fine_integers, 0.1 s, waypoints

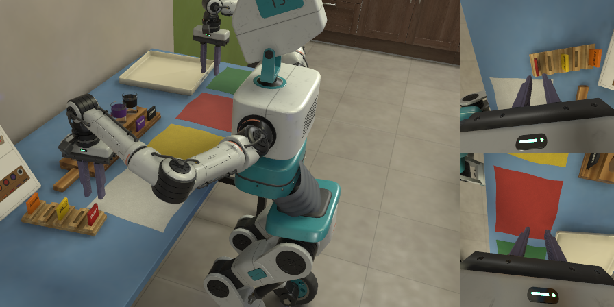R 397 -317 148, 1 0 -100, 100 1 1, 40. L 405 462 101, 0 0 -100, 99 14 0, 28. Base. Camera -295 1360 961, 28 -79 -55, -93 -36 4
39737,-31674,14776,22044,22307,57,3996,40537,46239,10135,-20572,-23741,84,2800,0,0,0

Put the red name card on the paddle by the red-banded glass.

39793,-31643,14803,22040,22304,48,3996,40252,48425,4617,-20511,-23730,45,2800,-26,-2,1
